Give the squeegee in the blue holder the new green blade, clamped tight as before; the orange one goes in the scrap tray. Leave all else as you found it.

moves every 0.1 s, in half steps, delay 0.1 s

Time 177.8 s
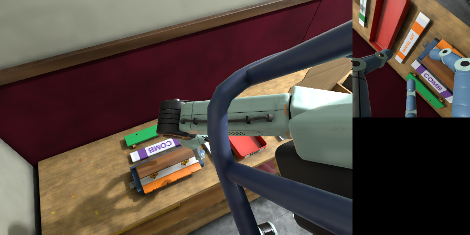C550 R516650352531588537417543466072t500456647i538522646m462522646e572564296

R476512496495532518500
R478512497495532518500
R478512497493532517500
R478512497493532517500
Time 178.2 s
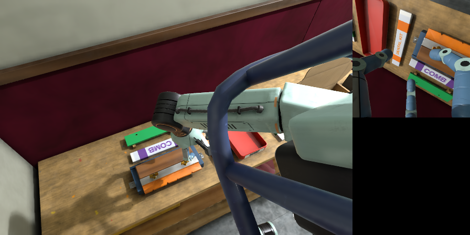C550 R511653351526593527406530486072t500456647i538522646m462522646e569566298

R478514497494532515500
R477512499494532515500
R477514499493534514500
R478514500493534514500
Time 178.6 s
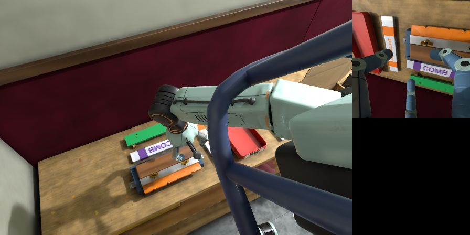C550 R506655350520597517402518510072t500456647i538522646m462522646e566567300

R478514497493534514500
R478512497491534513500
R477514499490534510500
R478516500490534510500
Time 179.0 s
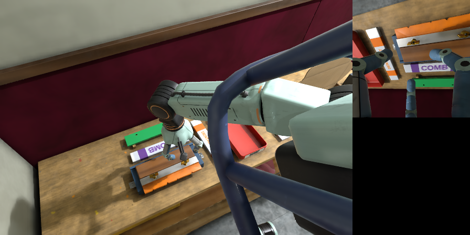C550 R501658349513599506407510534072t500456647i538522646m462522646e564569303

R478514500490534510500
R479512498492532509500
R487508498495520507500
hold
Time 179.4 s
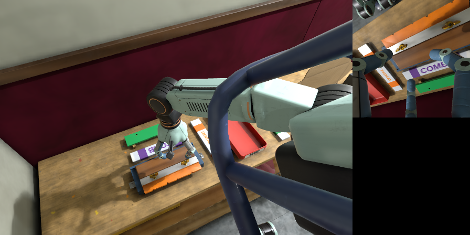C550 R496662349507600497418507557072t500456647i538522646m462522646e561571306

hold
hold
R503524499
R507548500
